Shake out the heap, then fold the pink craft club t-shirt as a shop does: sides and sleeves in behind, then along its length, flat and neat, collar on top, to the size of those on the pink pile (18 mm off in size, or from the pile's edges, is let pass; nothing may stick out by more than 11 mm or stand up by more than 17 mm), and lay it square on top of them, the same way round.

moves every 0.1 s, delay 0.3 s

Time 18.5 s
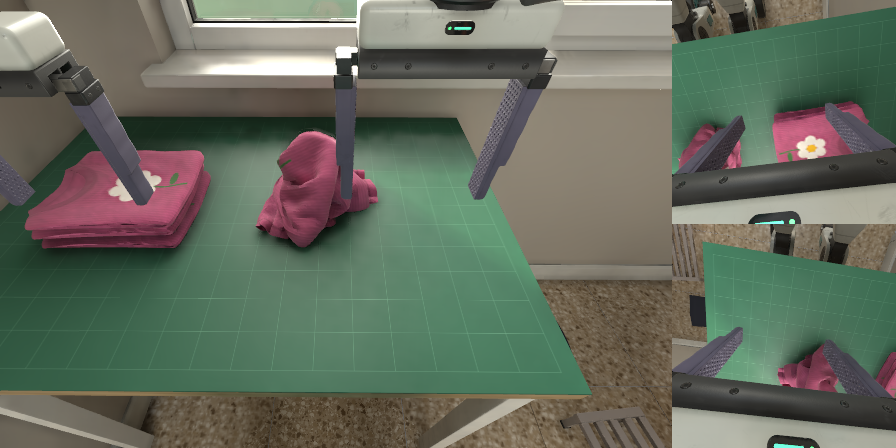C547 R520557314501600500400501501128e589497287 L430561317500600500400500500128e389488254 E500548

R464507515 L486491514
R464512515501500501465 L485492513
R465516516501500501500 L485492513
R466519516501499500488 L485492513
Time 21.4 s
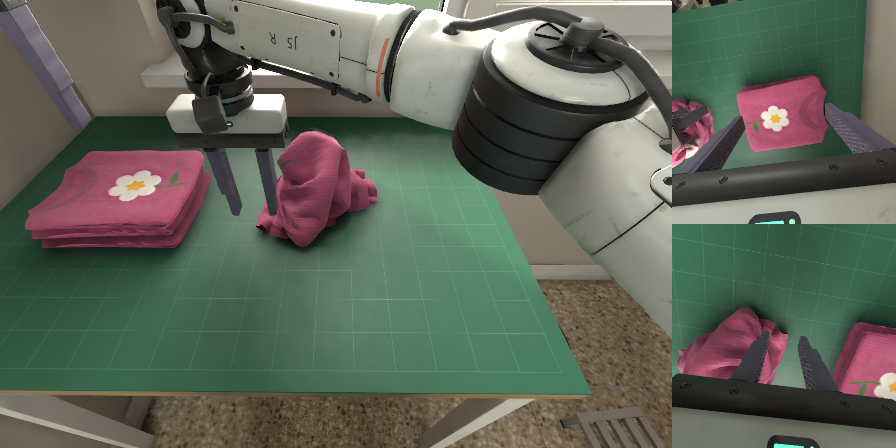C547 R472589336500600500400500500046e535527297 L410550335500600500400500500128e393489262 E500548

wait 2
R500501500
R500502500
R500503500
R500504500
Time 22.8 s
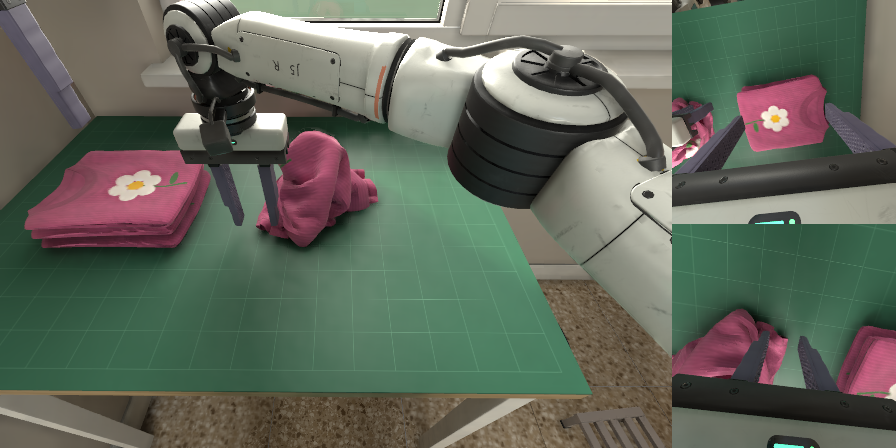C547 R472594336500600500400500500046e536529297 L410550335500600500400500500128e393489262 E500548

R500506500
R500506500
R500505500
R500503500
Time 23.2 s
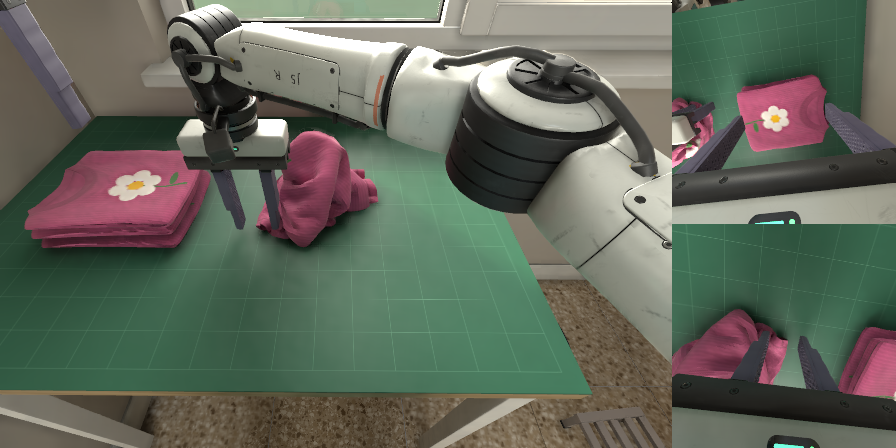C547 R472597336500600500400500500046e536531297 L410550335500600500400500500128e393489262 E500548

R500502500
hold
hold
hold
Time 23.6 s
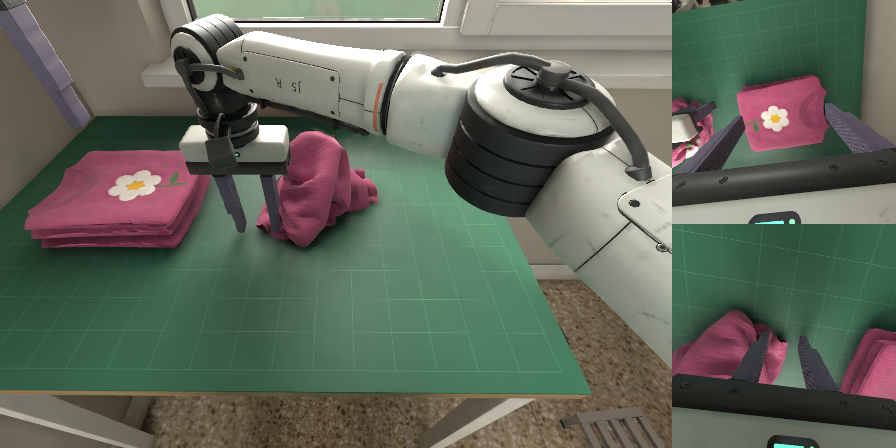C547 R472598336500600500400500500046e536531297 L410550335500600500400500500128e393489262 E500548

hold
R500501500
R500503500
R500504500
R500505500
R500506500
R500506500
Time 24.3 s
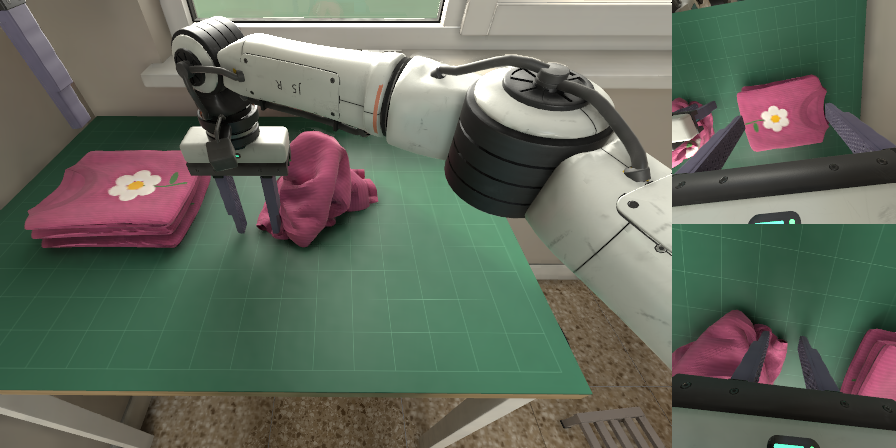C547 R472599336500600500400500500046e536532297 L410550335500600500400500500128e393489262 E500548

R500500500
hold
hold
hold
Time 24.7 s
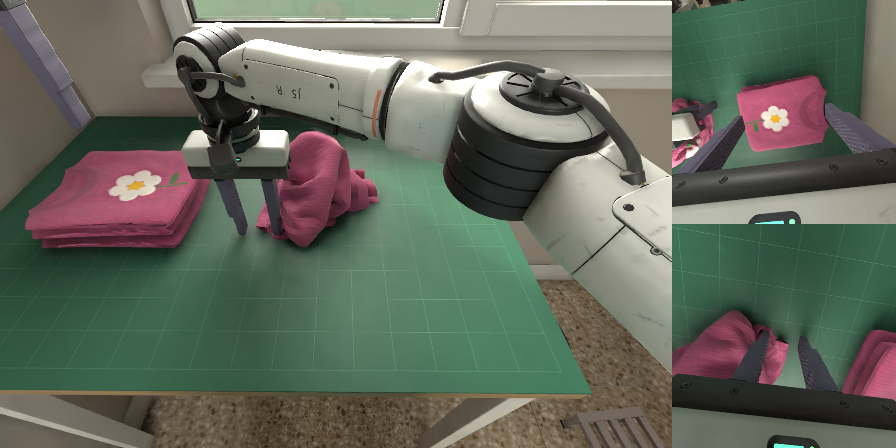C547 R472600337500600500400500500046e535532297 L410549335500600500400500500128e393489262 E500548

hold
hold
R500501500500500500493
hold
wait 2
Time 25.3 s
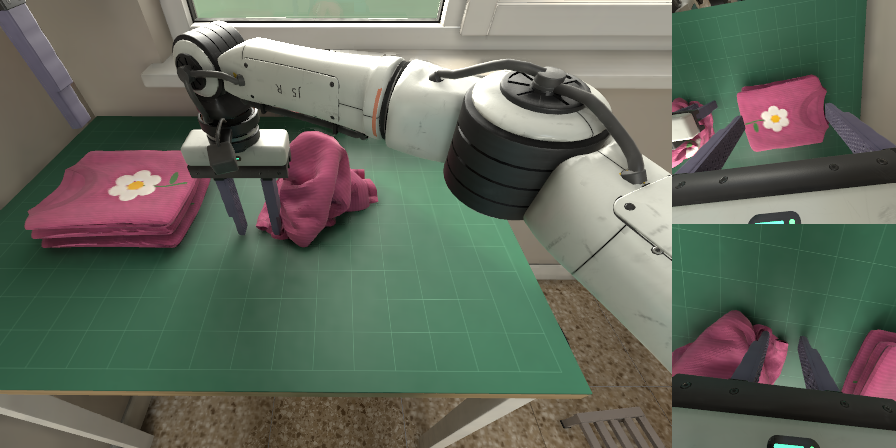C547 R472600336500600500400500500046e536532297 L410549335500600500400500500128e393489262 E500548

R500500499500500501492
hold
hold
hold
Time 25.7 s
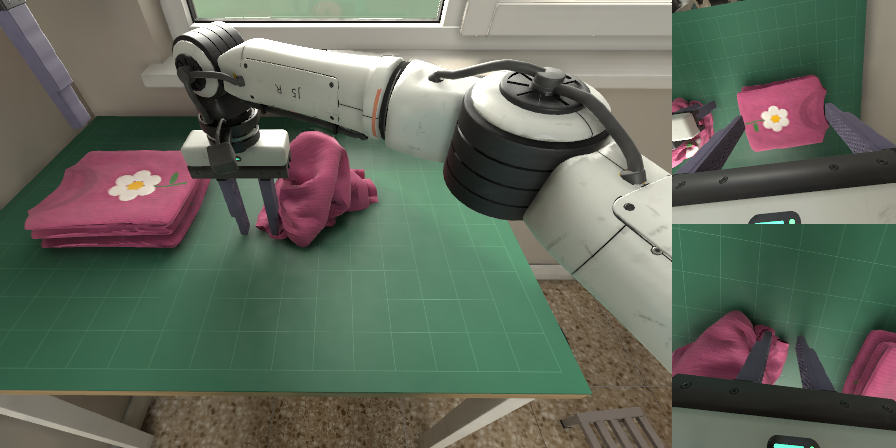C547 R472600336500600500400500500031e536532297 L410550335500600500400500500128e393489262 E500548

R500501500500500500492
hold
R499501501500500500492
hold
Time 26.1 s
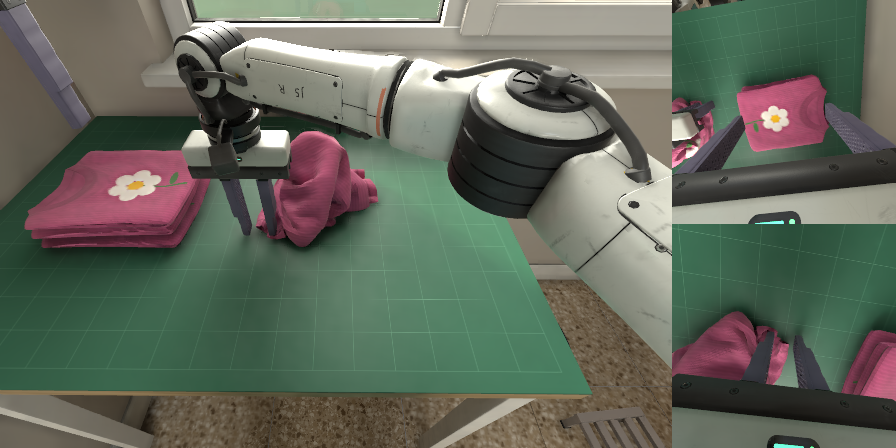C547 R472600336500600500400500500023e536532298 L410549335500600500400500500128e393489262 E500548

R500500500
R500500500500500500492
R500501500500500500492
R499501500500500500504
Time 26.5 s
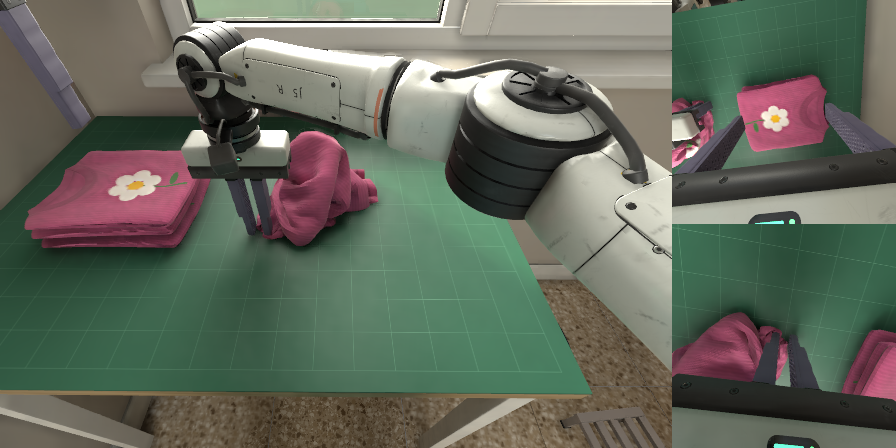C547 R472600336500600500400500500015e536532297 L410549335500600500400500500128e393489262 E500548

hold
R500500500500500500495
hold
hold
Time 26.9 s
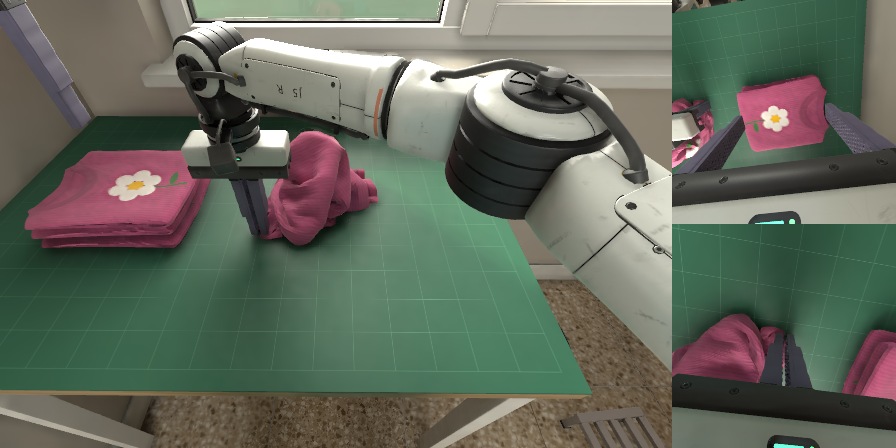C547 R472600336500600500400500500005e536532297 L410549335500600500400500500128e393489262 E500548

R500501500
hold
hold
hold
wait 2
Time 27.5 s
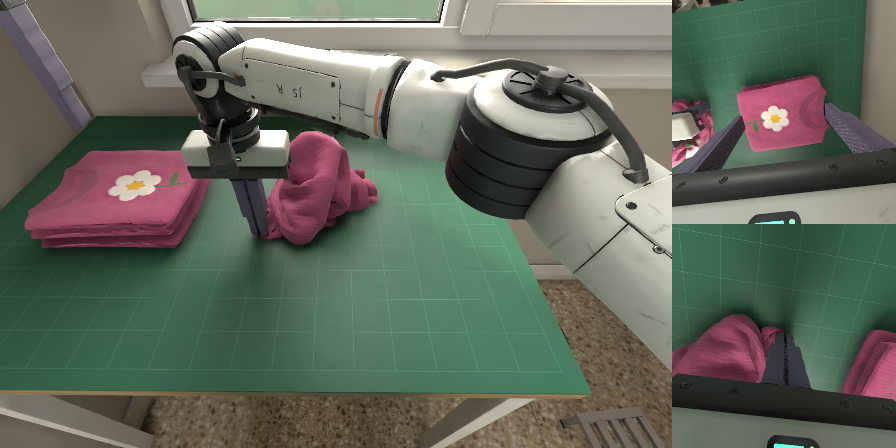C547 R472600336500600500400500500003e536532297 L410550335500600500400500500128e393489262 E500548

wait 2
R501497500500500501500
R502493500501500501500
R503488501501500502500
R504484501502500502500
R507478502502500502500
R508474501503500503500
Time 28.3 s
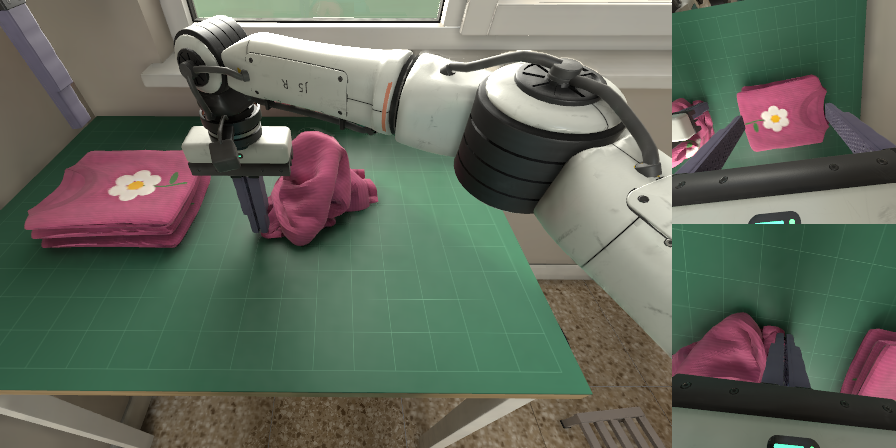C547 R473597336499600501400499500003e539530298 L410550335500600500400500500128e393489262 E500548

R510469501503500504500
R511466502504500504500
R512461502504501505500
R514458502505500505500
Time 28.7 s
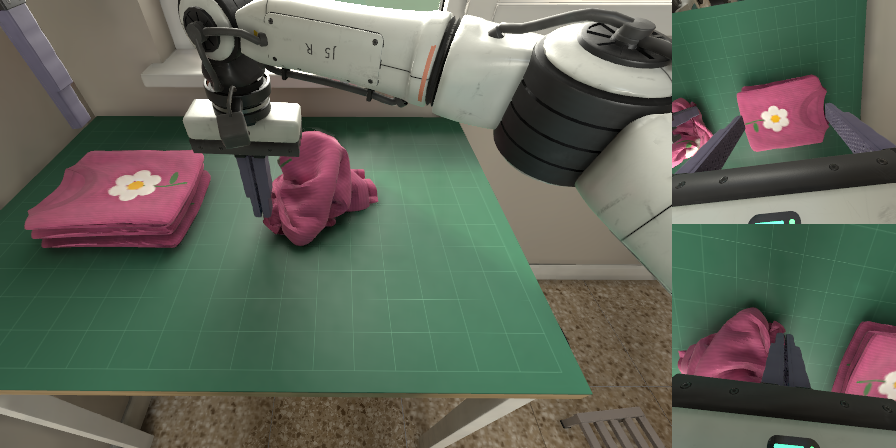C547 R475588337495600505400495500003e545526300 L410550335500600500400500500128e393489262 E500548

R516455502507500507500
R517455502508500508500
R518455502508500508500
R518455502507500508500
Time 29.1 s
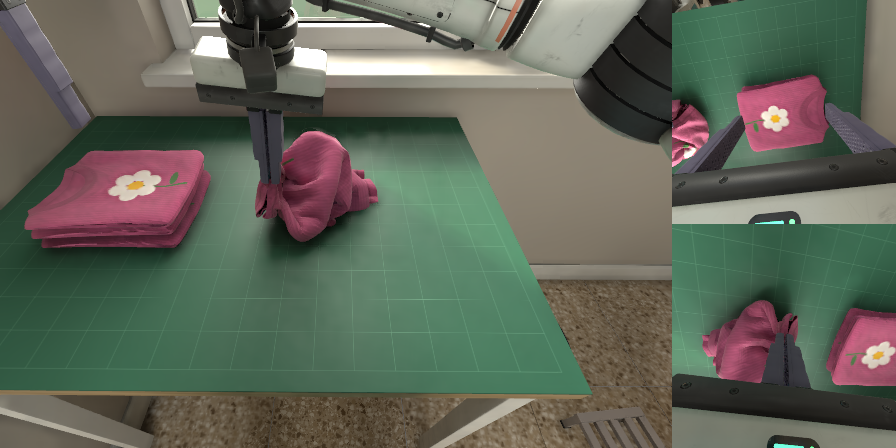C547 R482568338486598515401486499003e560516300 L410550335500600500400500500128e393489262 E500548

R519454502507500508500
R519454502508500508500
R518454502508500508500
R517455503508500508500
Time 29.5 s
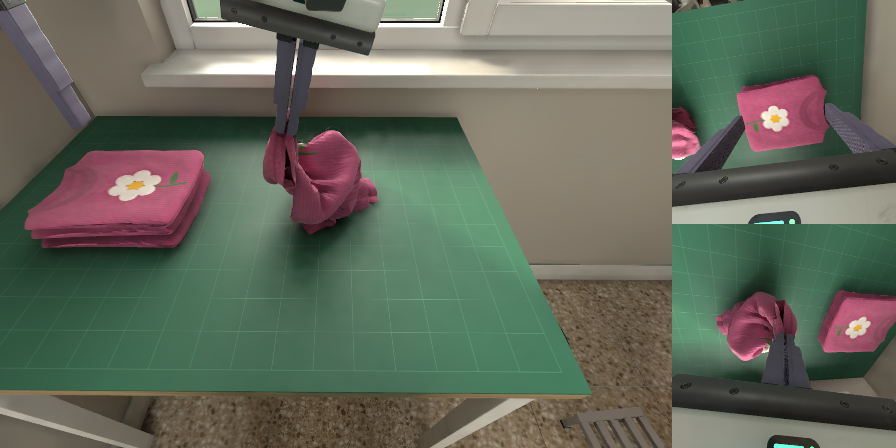C547 R490548339474593526404474497003e575509297 L410550335500600500400500500128e393489262 E500548

R516454503508500508500
R514453502508500508500
R512453502508500508500
R510452502508500508500
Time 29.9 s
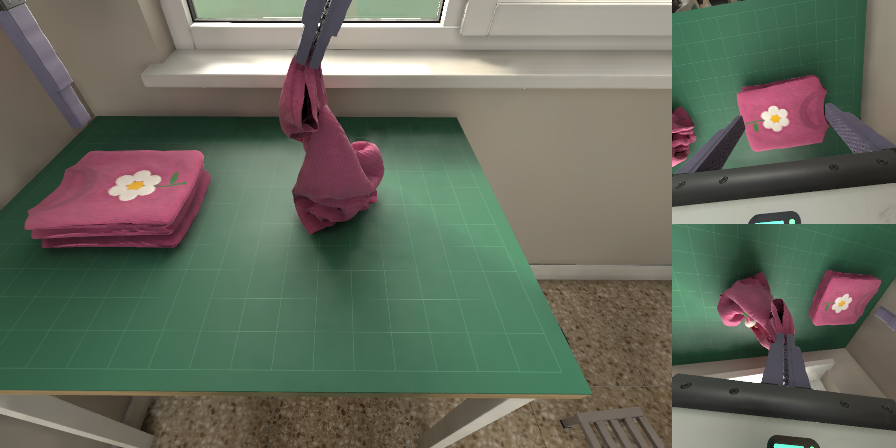C547 R498527340463585538407463493003e586504292 L410550335500600500400500500128e393489262 E500548

R508452502508500509500
R506451502508500509500
R505451502508500509500
R505450501508500509500
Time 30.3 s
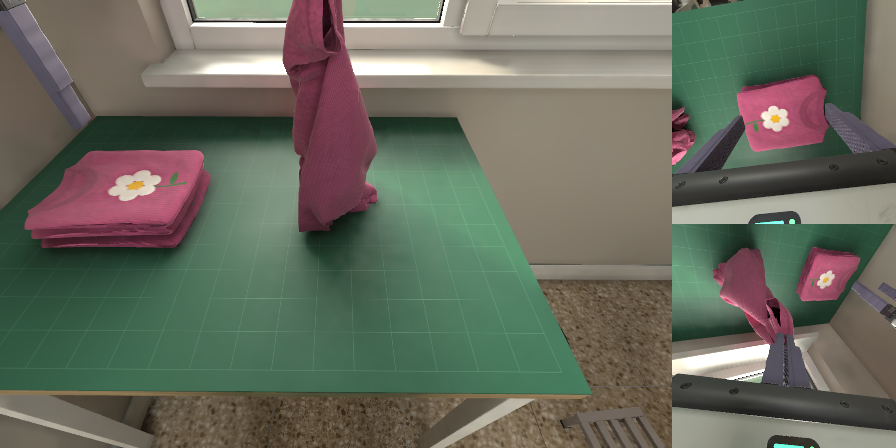C547 R502507340453575547413453488003e591500288 L410550335500600500400500500128e393489262 E500548

R505450501508500509500
R505449502508500509500e502487490
R504449502508499509500
R504450501508499509500
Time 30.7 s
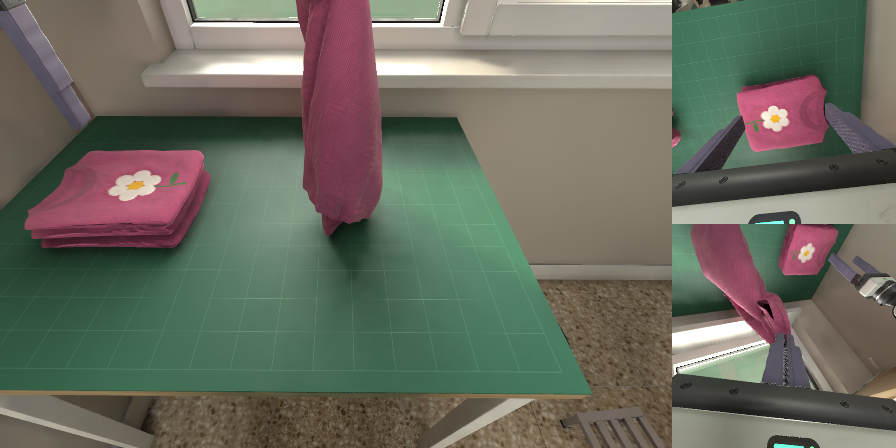C547 R505485341444562555420443482003e593496285 L410550335500600500400500500128e393489262 E500548

R503450501508500509500
R503450501507500508500
R502454501507500508500
R501458501507500507500
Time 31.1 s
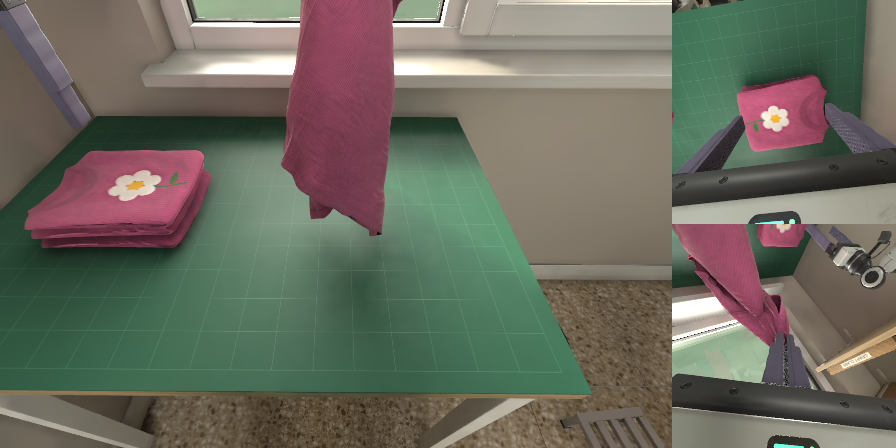C547 R506463341436548560428436474003e591490281 L410550335500600500400500500128e393489262 E500548

R502463501506500506500
R500468500505500506500
R500474500504500505500
R500479500503500504500
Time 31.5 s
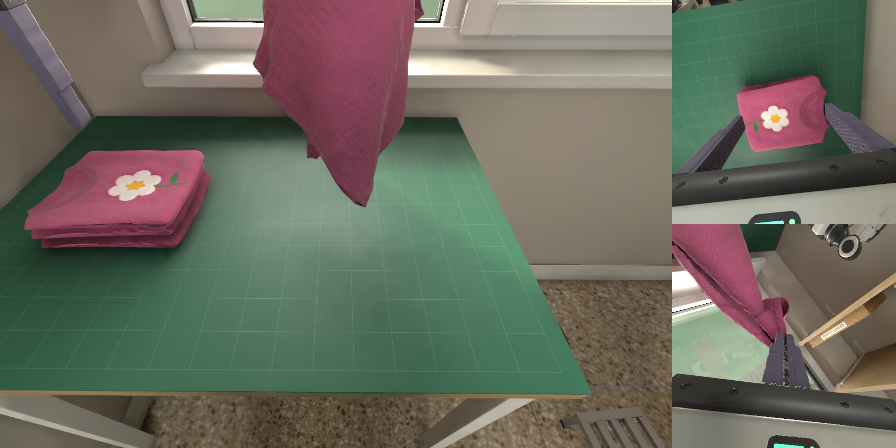C547 R507444342432535564434432468003e587485278 L410550335500600500400500500128e393489262 E500548

R500484500503500503500
R500489500502500502500
R500494500
hold
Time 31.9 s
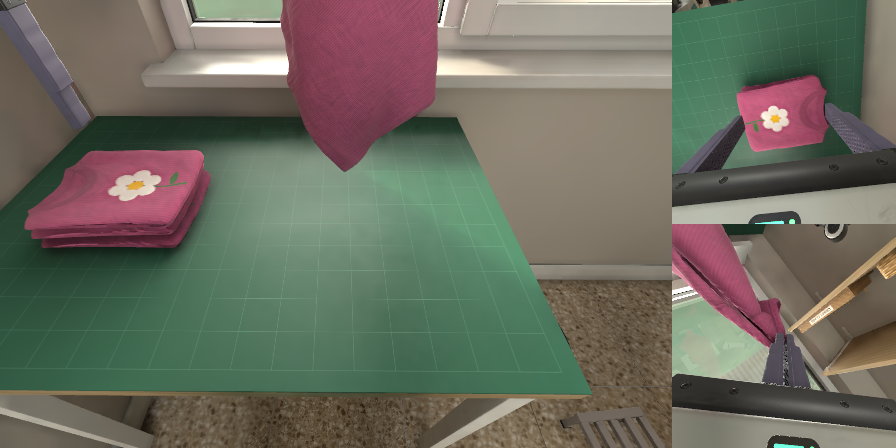C547 R507435342430528565438430464003e584482277 L410550335500600500400500500128e393489262 E500548

hold
hold
hold
hold
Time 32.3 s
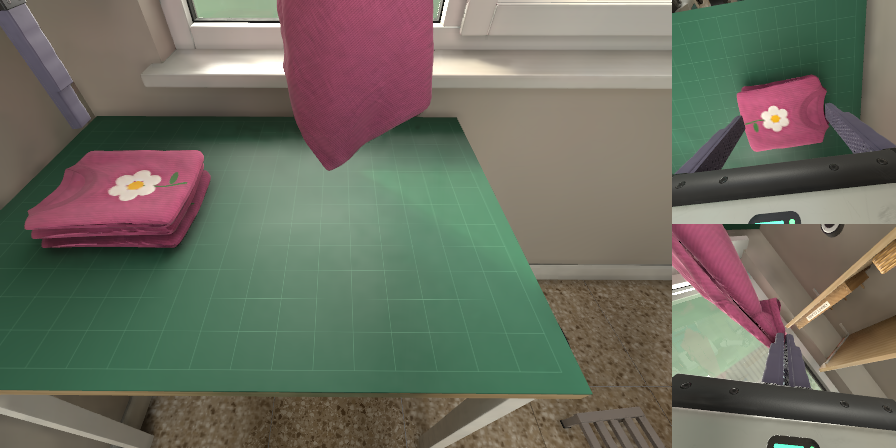C547 R507433342430527566439429464003e583481276 L410550335500600500400500500128e393489262 E500548

hold
hold
E500493
E500471
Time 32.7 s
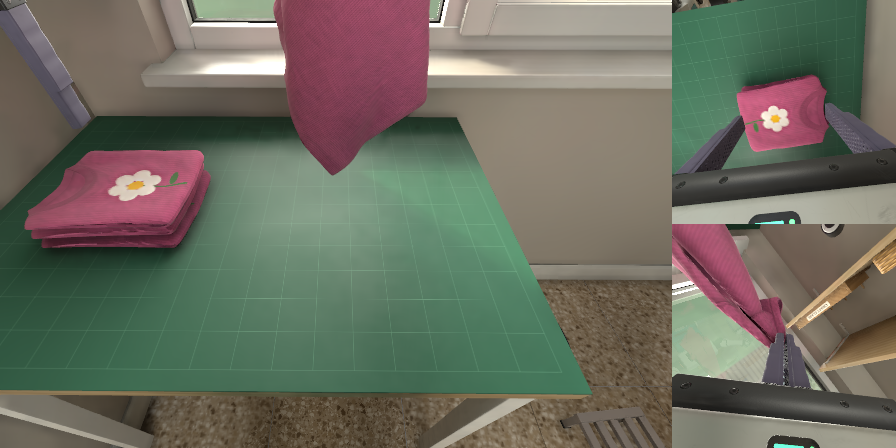C547 R507433342430527566439429464003e584481276 L410550335500600500400500500128e393489262 E500548

E500438
E500409
E500395
E500402
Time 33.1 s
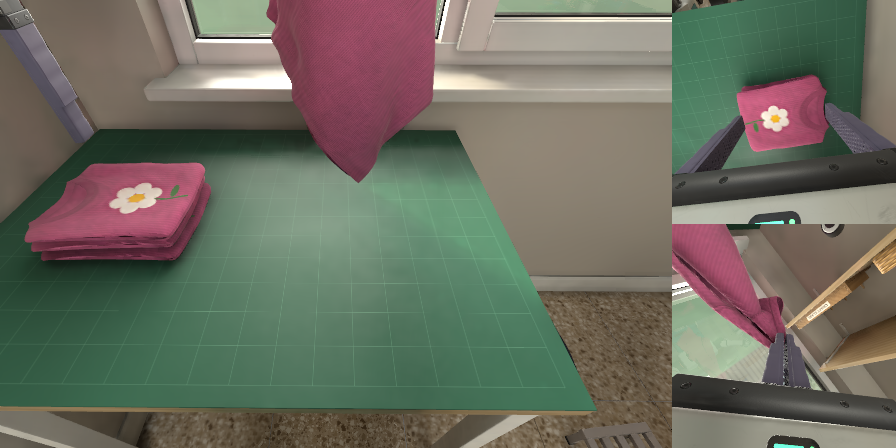C541 R507436341430527566439429464003e583483275 L410552333500600500400500500128e393491261 E500542

E500429
hold
hold
hold
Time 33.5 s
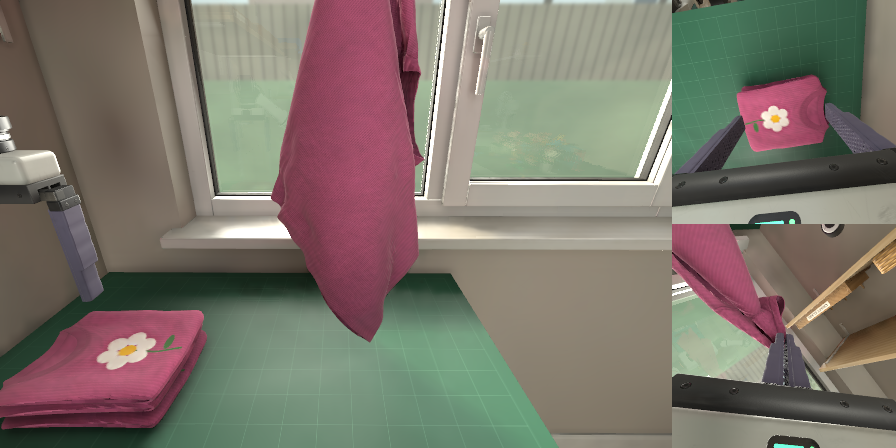C518 R507445338429527565439429464003e583493273 L410561331500600500400500500128e393501258 E500518

hold
hold
hold
hold
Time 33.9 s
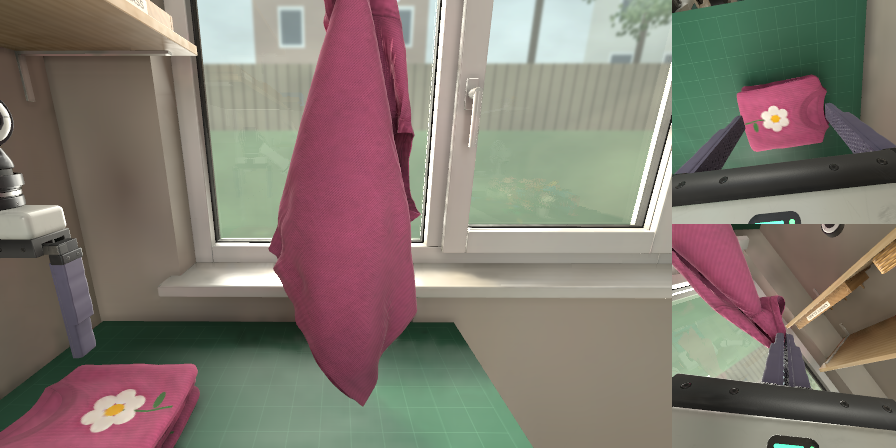C514 R507446338429527565439429464003e583494273 L410562331500600500400500500128e393502258 E500515

hold
hold
hold
hold
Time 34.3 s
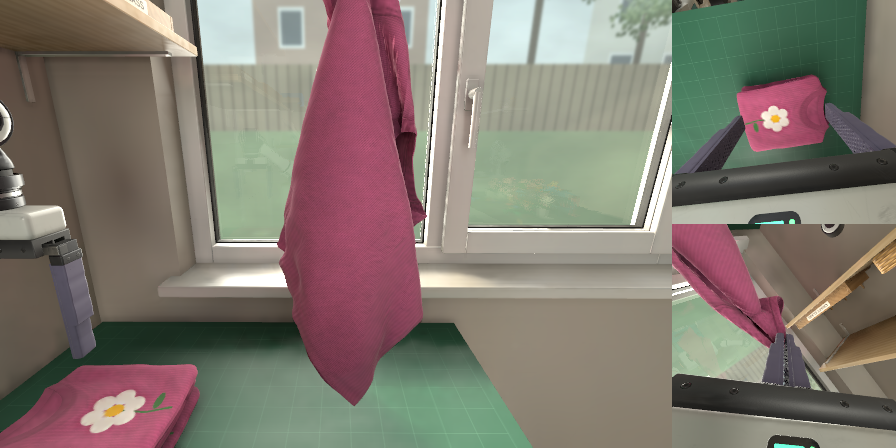C514 R507446338429527565439429464003e583494273 L410562331500600500400500500128e393502258 E500515

hold
hold
hold
hold
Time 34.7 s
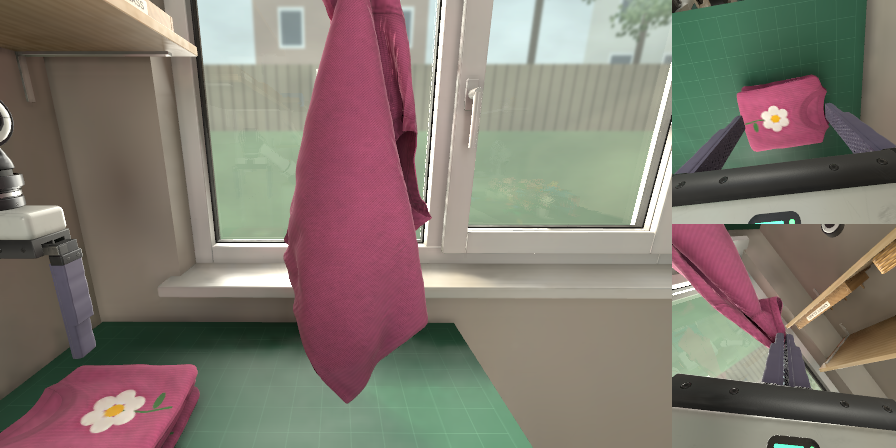C514 R507446338429527565439429464003e583494273 L410562331500600500400500500128e393502258 E500515

hold
hold
hold
hold
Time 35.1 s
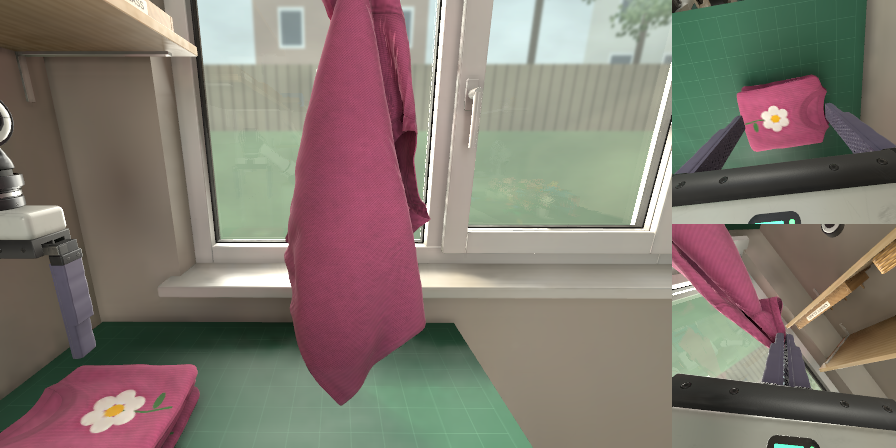C514 R507446338429527565439429464003e583494273 L410562331500600500400500500128e393502258 E500515

hold
hold
hold
hold
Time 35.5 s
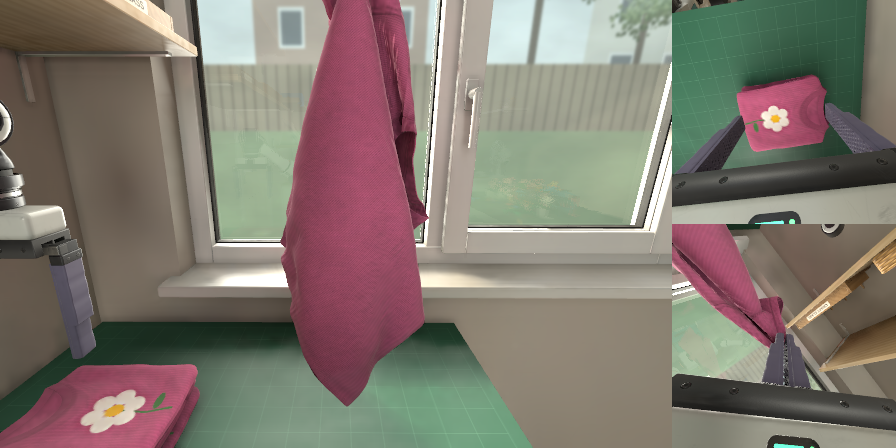C514 R507446338429527565439429464003e583494273 L410562331500600500400500500128e393502258 E500515

hold
hold
hold
hold
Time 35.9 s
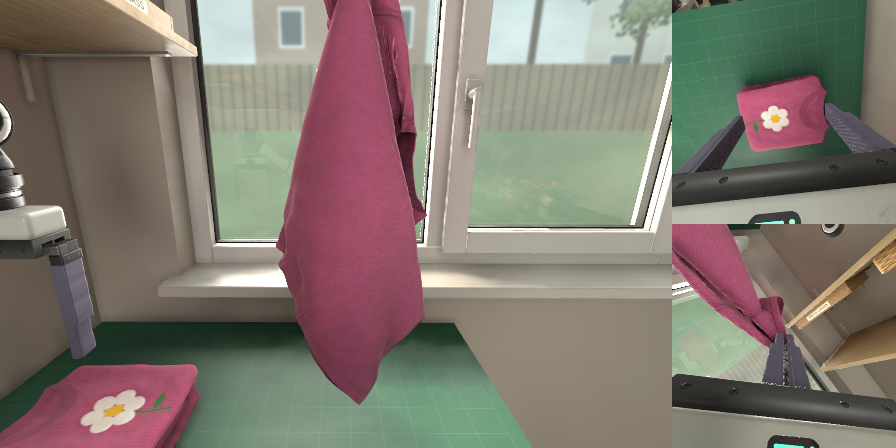C514 R507446338429527565439429464003e583494273 L410562331500600500400500500128e393502258 E500515

hold
hold
hold
hold
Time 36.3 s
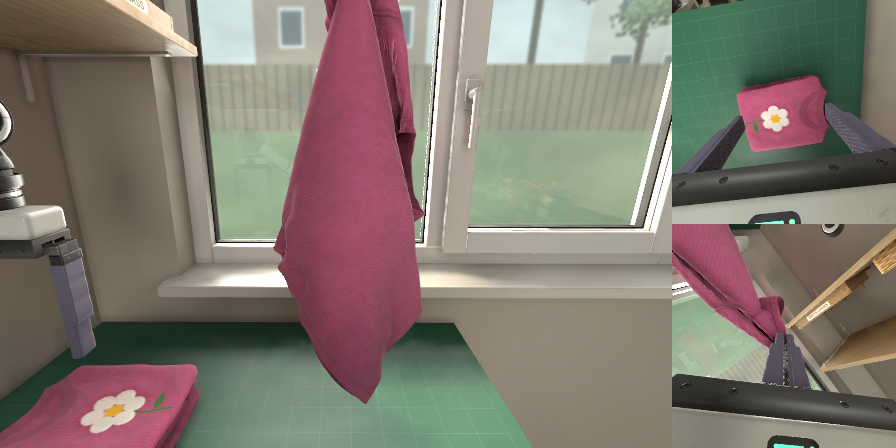C514 R507446338429527565439429464003e583494273 L410562331500600500400500500128e393502258 E500515

hold
hold
hold
hold
hold
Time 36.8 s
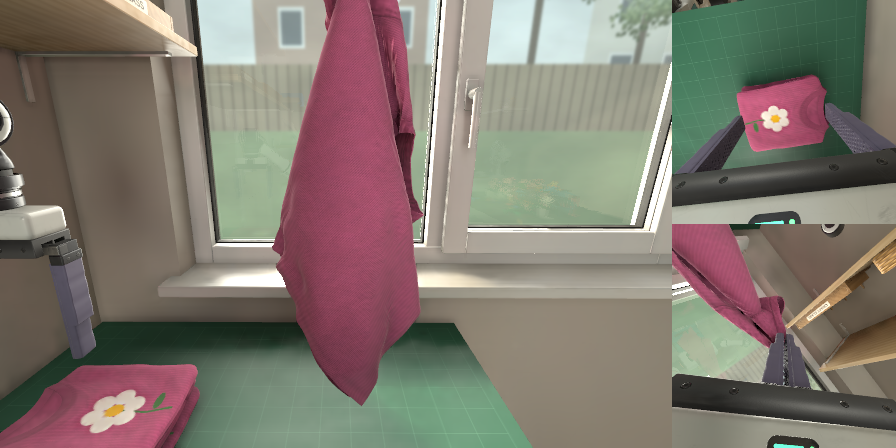C514 R507446338429527565439429464003e583494273 L410562331500600500400500500128e393502258 E500515

hold
hold
hold
hold
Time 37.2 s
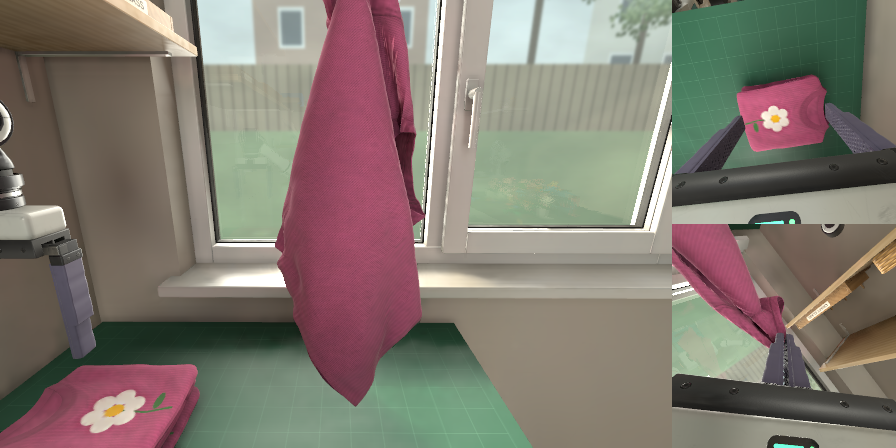C514 R507446338429527565439429464003e583494273 L410562331500600500400500500128e393502258 E500515

hold
hold
hold
hold
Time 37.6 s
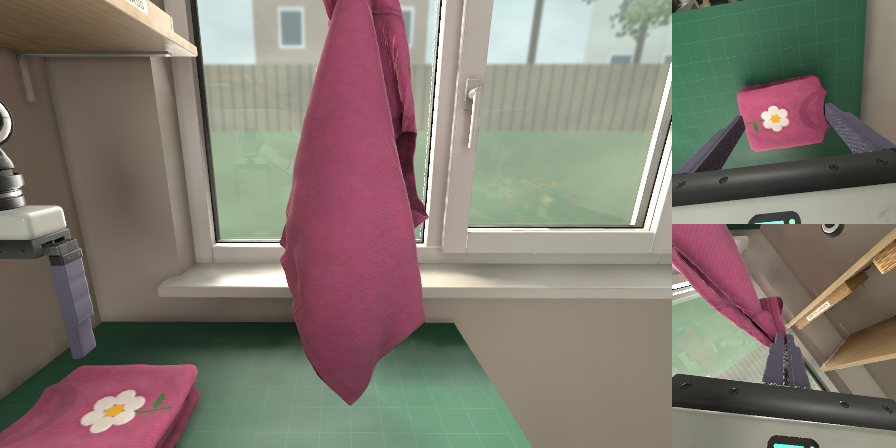C514 R507446338429527565439429464003e583494273 L410562331500600500400500500128e393502258 E500515

hold
hold
hold
B499500500
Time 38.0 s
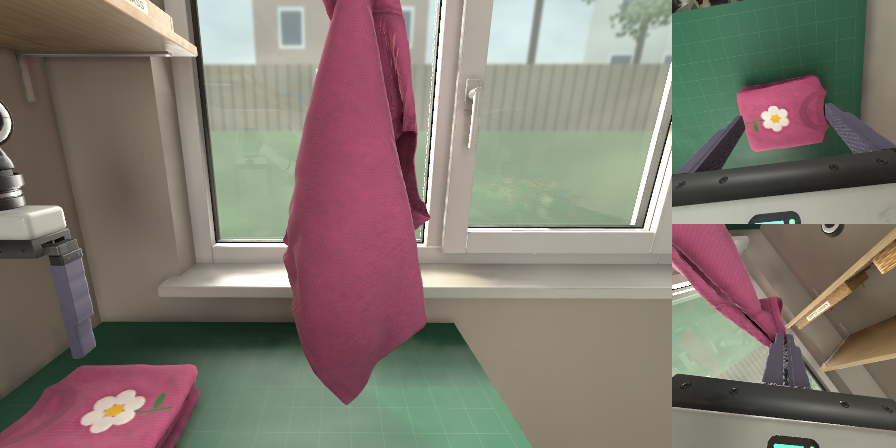C514 R507446338429527565439429464003e583494273 L410562331500600500400500500128e393502258 E500515

B492500500
B478500500
R500498497501500501500 B463500500
B451500499
B445500499
B444500500
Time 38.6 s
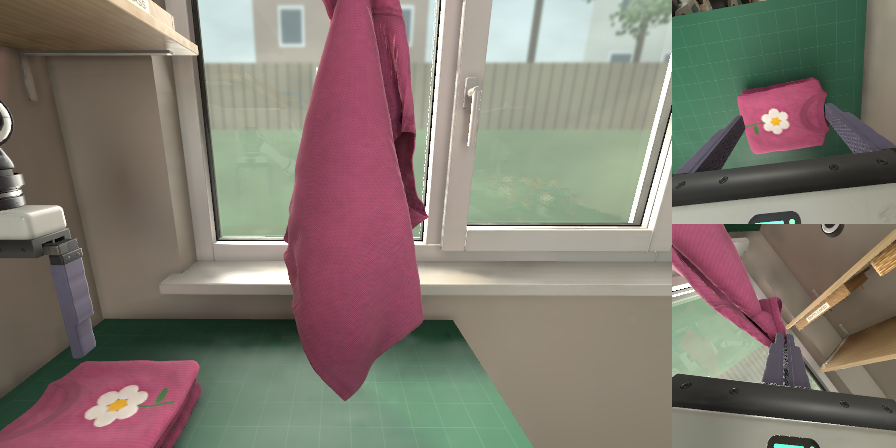C515 R507447338429528565439429464003e584494270 L410563330500600499400500500128e393502255 E500515

B448500500
B458500500
B472500500
B487500499
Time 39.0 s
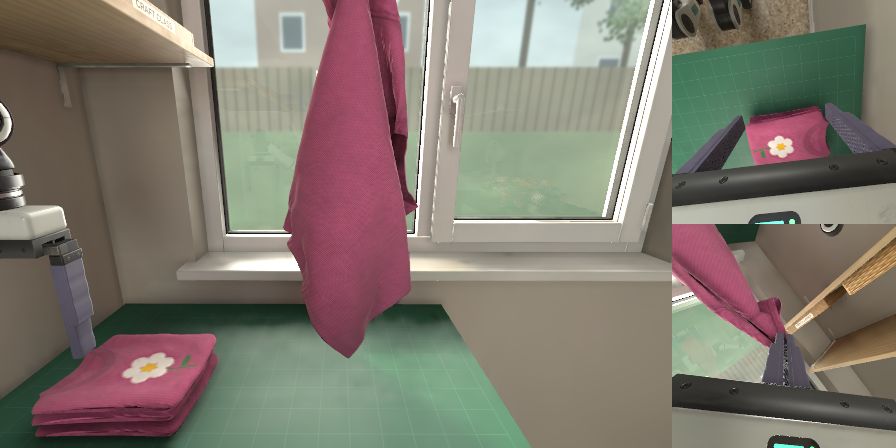C514 R507446338429526565440429463003e584495271 L410562331500600500400500500128e393502255 E500515

B498500495
R500501503 B502500485
B501500472
R501499499500500500500 L501499500 B500500459
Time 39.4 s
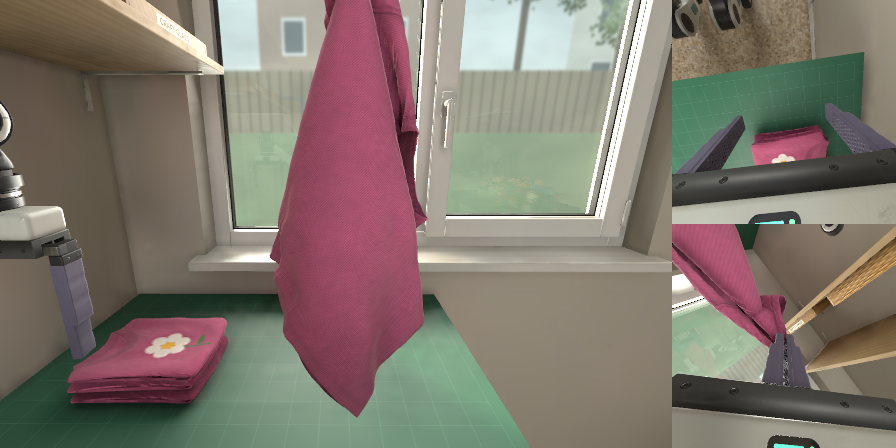C514 R507446338429526566440429463003e584495274 L410562331500600500400500500128e393502258 E500515

R502499499 L502499500 B500500449
B500500440
R501501500 B499500433
R501500499 L501500500 B499500427
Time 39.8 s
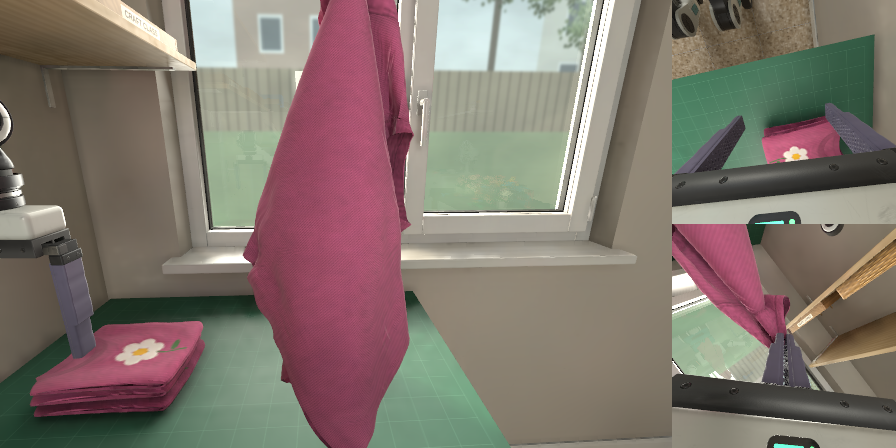C514 R507446338429527565440429464003e585494272 L410562331500600500400500500128e395502260 E500515

B500500425
L500500501 B500500424
R500500500 B500500426
B500500430
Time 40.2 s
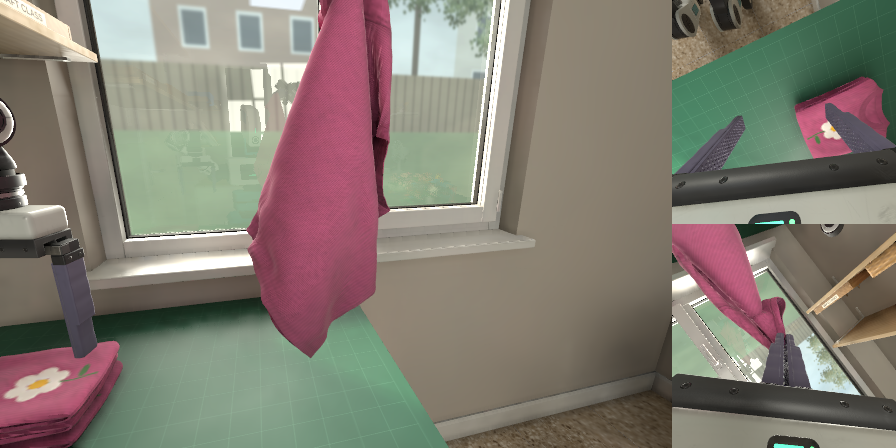C514 R507446338429527565440429463003e586495271 L410562331500600500400500500128e395502261 E500515

B500500437
B500500445
R499500500 B500500454
L499500499 B500500465
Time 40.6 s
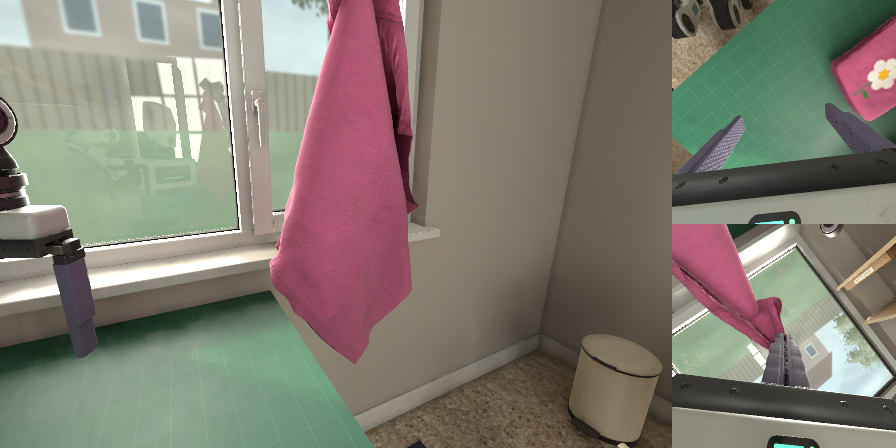C514 R507446338429527565440429463003e586495272 L410562331500600500400500500128e395502261 E500515

B500500478
R498500500 B500500491
L498500499
hold
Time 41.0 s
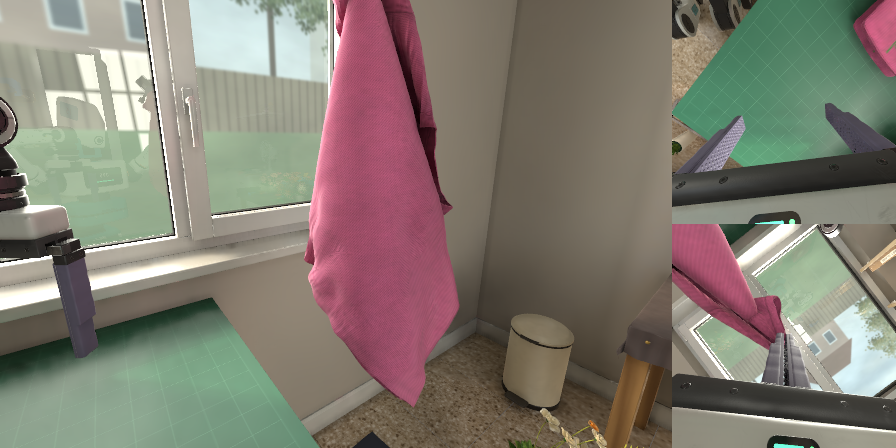C514 R507446338429527565440429463003e584495273 L410562331500600500400500500128e394502259 E500515

L500500500
R500499500
hold
hold
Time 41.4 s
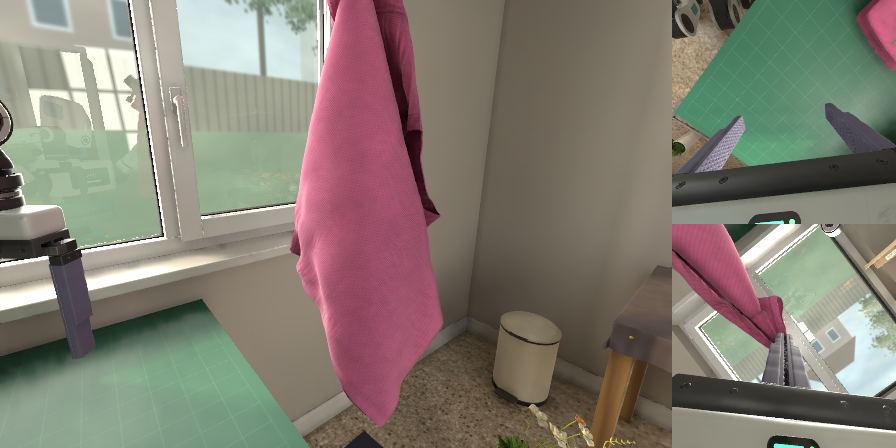C514 R507446338429527565440429464003e584494274 L409562331500600500400500500128e393502258 E500515

hold
hold
hold
hold
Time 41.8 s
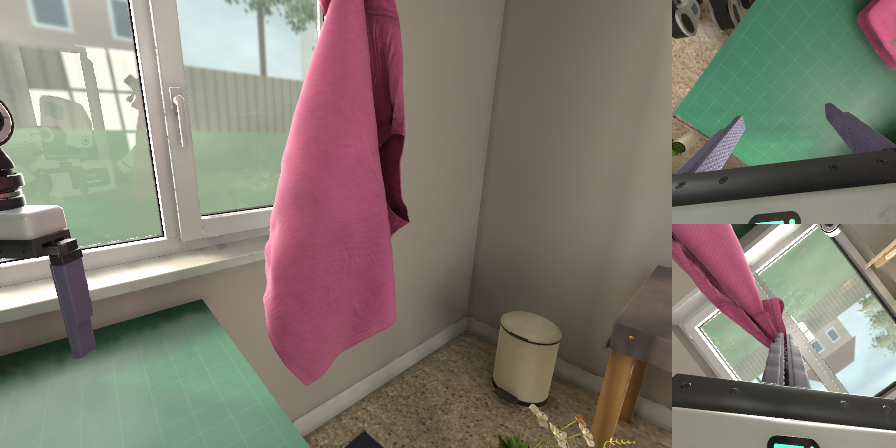C514 R507446338429527565440429464003e584494273 L410562331500600500400500500128e393502258 E500515

hold
hold
hold
hold
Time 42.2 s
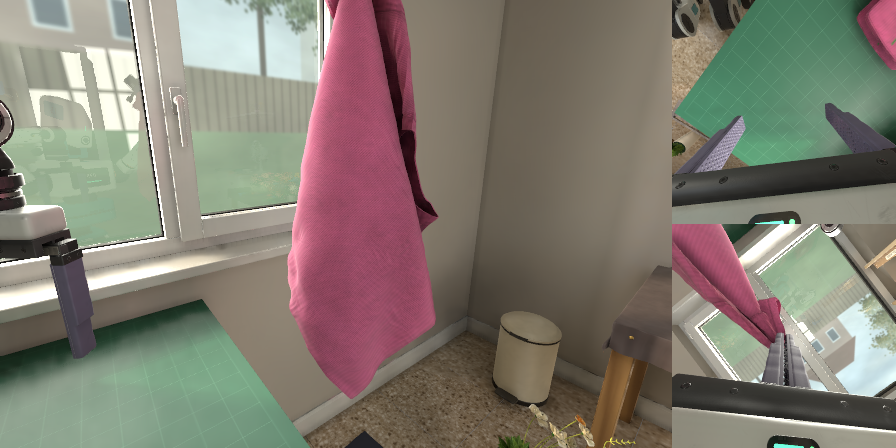C514 R507446338429527565440429463003e584494273 L410562331500600500400500500128e393502258 E500515

hold
hold
hold
hold
